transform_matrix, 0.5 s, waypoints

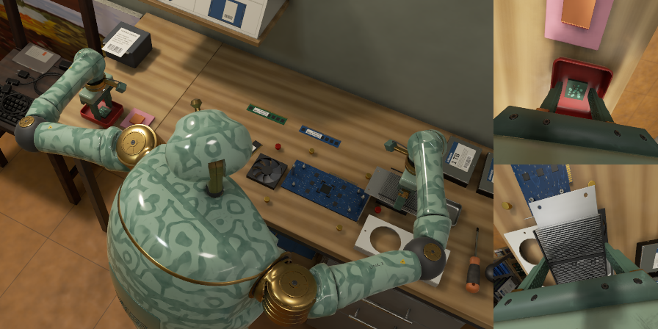R 619 -206 107, 0 0 -100, 95 31 0, 98. L 211 644 19, 0 0 -100, -95 -32 0, 48. Base. Camera -265 -467 1419, 40 39 -83, 73 -69 2
right matrix: -0.308 0.951 0.002 0.619 0.951 0.308 0.001 -0.206 0.000 0.002 -1.000 0.107; gripper: 0.098
left matrix: 0.316 -0.949 -0.003 0.211 -0.949 -0.316 -0.002 0.644 0.001 0.004 -1.000 0.019; gripper: 0.048
base: 0.000 0.000 0.000

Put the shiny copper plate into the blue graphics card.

right matrix: -0.317 0.948 0.001 0.619 0.948 0.317 -0.002 -0.206 -0.002 0.001 -1.000 0.108; gripper: 0.086
left matrix: 0.315 -0.949 -0.006 0.214 -0.949 -0.315 -0.002 0.639 0.000 0.006 -1.000 0.037
